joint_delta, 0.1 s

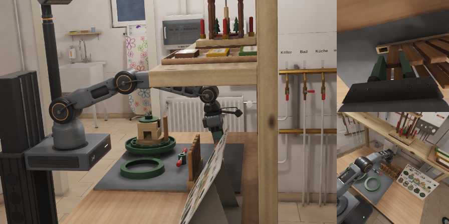R joints 3 62 44 1 65 -4, 718 -33 146, 17 0 -99, 0 -100 0, 34. Torso joints 585. Base. Camera 875 -1728 657, -20 95 -22, 98 19 -6

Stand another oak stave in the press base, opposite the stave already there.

R500500500500500500486 B500500500
